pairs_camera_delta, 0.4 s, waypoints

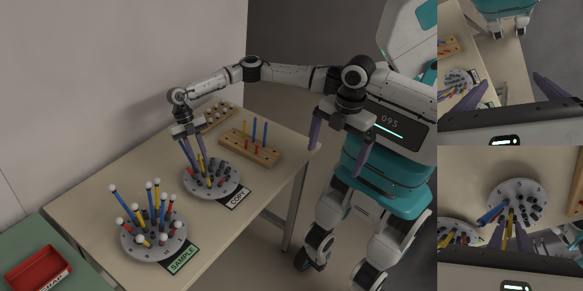R -65 63 1273, 31 91 29, 91 -37 19, 30. L 307 34 928, 0 76 65, 66 49 -57, 128. Base. Camera 988, 0 -76 -65

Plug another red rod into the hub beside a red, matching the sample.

R: position x=-7 y=-47 z=-37 rotation rx=+0.2 ry=-0.2 rz=-0.5 | L: position x=+0 y=+0 z=+0 | base forward=+0 left=+0 turn_left=+0.0
